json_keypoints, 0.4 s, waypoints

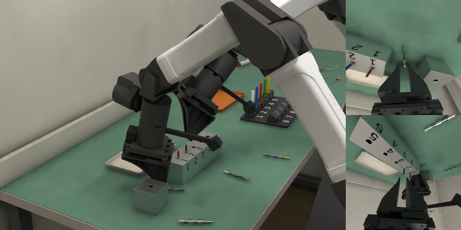R 456 81 894, 47 41 -78, -65 76 0, 16. L 479 182 823, 21 -4 -98, -28 95 -10, 20. Camera 87 997 1354, 38 -84 -39, -91 -41 -1
{"right": {"points": [399.2, 32.1, 987.8, 467.7, 67.2, 894.0, 444.3, 94.5, 894.0]}, "left": {"points": [452.9, 186.3, 940.5, 473.0, 200.8, 821.4, 484.3, 162.9, 825.3]}}

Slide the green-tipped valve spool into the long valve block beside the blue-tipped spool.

{"right": {"points": [398.0, 30.9, 1007.8, 468.0, 67.6, 915.8, 444.7, 94.7, 915.9]}, "left": {"points": [452.1, 186.3, 932.1, 469.2, 201.6, 812.7, 480.8, 163.6, 816.1]}}
